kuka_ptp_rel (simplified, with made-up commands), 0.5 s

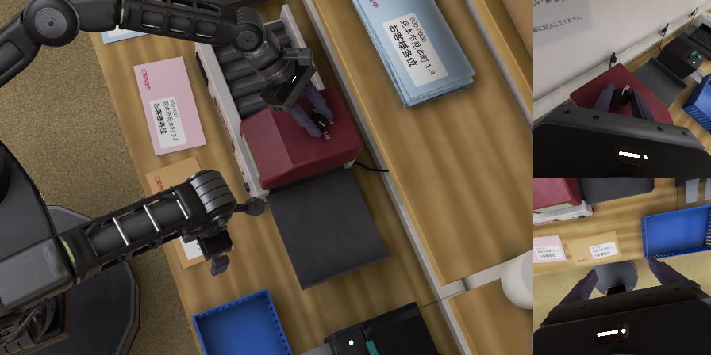R joints -87 14 -83 105 -6 75 6, 434 -198 1067, 0 0 -100, 0 -100 0, 110. L joints 1 55 29 57 -11 41 -45, 751 -54 1022, 42 -61 -67, -83 -56 -1, 37. Torso joints 531. Camera 298 -461 2302, 22 25 -94, 90 -41 10

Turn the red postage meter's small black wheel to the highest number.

R: PTP_REL {A1 0.14, A2 0.08, A3 0.09, A4 -0.03, A5 0.07, A6 -0.01, A7 -0.05}
L: PTP_REL {A1 -0.82, A2 8.80, A3 4.29, A4 -17.19, A5 0.92, A6 15.69, A7 -12.59}
L: GRIP(58.3)
